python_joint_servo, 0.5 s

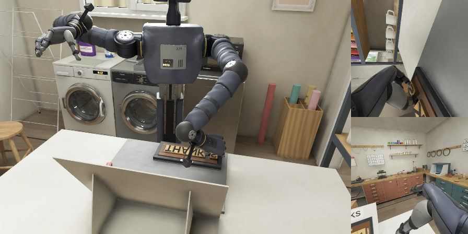R joints 63 111 -38 141 -127 61 -64, 442 -404 432, 74 21 -64, 51 -80 33, 96, tips 15 -12 123, 21 106 124, 4 106 125, -13 107 122, -28 104 102. L joints 85 2 -124 58 95 -111 114, 491 153 44, -63 19 -75, -28 -96 0, 15, tips 15 -25 124, 15 -64 125, 7 -45 63, -10 -42 56, -22 -42 51. Torso joints 756. Base. Camera 1309 -81 627, -89 8 -45, 7 100 3
right.servo_j([1.094, 1.935, -0.665, 2.465, -2.217, 1.071, -1.117])
right.gripper.move(0.096)
right.move_thumb(0.015, -0.012, 0.123)
right.move_index(0.021, 0.106, 0.124)
right.move_middle(0.004, 0.106, 0.125)
right.move_ring(-0.013, 0.107, 0.122)
right.move_little(-0.028, 0.104, 0.102)
left.servo_j([1.489, 0.040, -2.169, 1.018, 1.659, -1.930, 1.982])
left.gripper.move(0.015)
left.move_thumb(0.015, -0.025, 0.124)
left.move_index(0.015, -0.064, 0.125)
left.move_middle(0.007, -0.045, 0.063)
left.move_ring(-0.010, -0.042, 0.056)
left.move_little(-0.022, -0.042, 0.051)
torso.move(0.756)
base.move(0.000, 0.000, 0.000)

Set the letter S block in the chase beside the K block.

right.servo_j([1.094, 1.934, -0.663, 2.466, -2.217, 1.074, -1.117])
left.servo_j([1.505, 0.113, -2.116, 1.069, 1.680, -1.880, 1.921])
left.gripper.move(0.019)
left.move_thumb(0.015, -0.022, 0.124)
left.move_index(0.015, -0.067, 0.125)
left.move_little(-0.021, -0.041, 0.051)
